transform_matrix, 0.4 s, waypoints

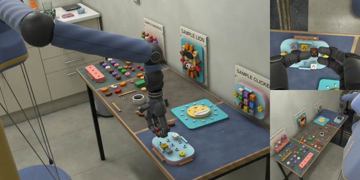R 266 -985 883, -1 0 -100, 34 94 -1, 17, tips 0 -23 159, 15 17 161, -15 17 161. Base. Camera -620 -1881 1735, 59 67 -45, 71 -70 -11
matrix: -0.941 0.338 -0.013 0.266 0.338 0.941 -0.005 -0.985 0.010 -0.009 -1.000 0.883; gripper: 0.017; thumb: 0.000 -0.023 0.159; index: 0.015 0.017 0.161; middle: -0.015 0.017 0.161
base: 0.000 0.000 0.000

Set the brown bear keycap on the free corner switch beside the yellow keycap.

matrix: -0.941 0.338 -0.013 0.268 0.338 0.941 -0.005 -0.985 0.011 -0.009 -1.000 0.855; gripper: 0.002; thumb: 0.000 -0.013 0.154; index: 0.015 0.009 0.157; middle: -0.015 0.009 0.157
